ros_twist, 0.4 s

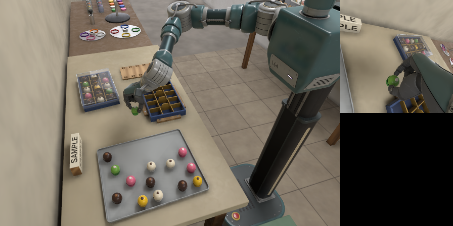R 586 -171 948, 2 -1 -100, 71 -71 2, 14, tips 15 27 124, 15 67 126, 6 44 65, -10 42 57, -22 41 52. Base. Camera 653 523 1559, -22 -70 -68, -96 29 0

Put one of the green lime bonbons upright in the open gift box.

twist: {linear: {x: -0.102, y: -0.194, z: -0.001}, angular: {x: 0.00, y: 0.00, z: 0.00}}
gripper: {position: 0.000}
thumb: {thumb_x: 0.000, thumb_y: 0.000, thumb_z: 0.000}
index: {index_x: 0.000, index_y: 0.000, index_z: 0.000}
middle: {middle_x: 0.000, middle_y: 0.000, middle_z: 0.000}
ring: {ring_x: 0.000, ring_y: 0.000, ring_z: 0.000}
little: {little_x: 0.000, little_y: 0.000, little_z: 0.000}
cmd_vel: {linear: {x: 0.000, y: 0.000}, angular: {z: 0.000}}
